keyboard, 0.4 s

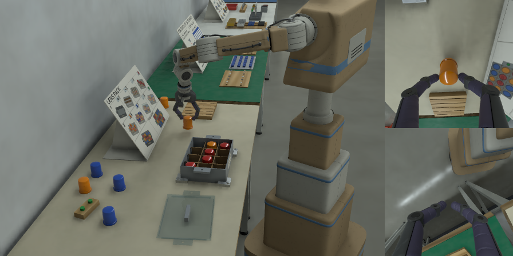R 508 837 2110, -1 100 -1, -75 -1 -66, 8, tips 0 -13 146, 0 12 146. L -55 851 1745, 3 98 20, -98 -1 20, 37, tips 0 27 146, 0 -27 147. Base. Camera 933, -2 46 89, 100 4 0

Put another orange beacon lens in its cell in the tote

L> r3 x4
